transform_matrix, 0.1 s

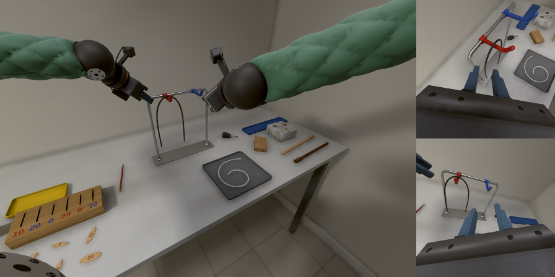R 631 242 378, 70 63 -35, 70 -50 51, 38. L 595 480 343, 74 4 -68, -17 -96 -23, 28. Camera 141 42 549, 77 34 -53, 40 -91 0
right matrix: -0.142 0.703 0.697 0.631 0.597 -0.501 0.627 0.242 0.790 0.505 -0.348 0.378; gripper: 0.038
left matrix: 0.656 -0.165 0.736 0.595 -0.284 -0.958 0.038 0.480 0.699 -0.234 -0.676 0.343; gripper: 0.028

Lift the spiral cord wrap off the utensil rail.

right matrix: -0.142 0.703 0.697 0.631 0.597 -0.501 0.627 0.241 0.790 0.505 -0.349 0.379
left matrix: 0.661 -0.162 0.733 0.602 -0.280 -0.959 0.040 0.479 0.697 -0.231 -0.679 0.338
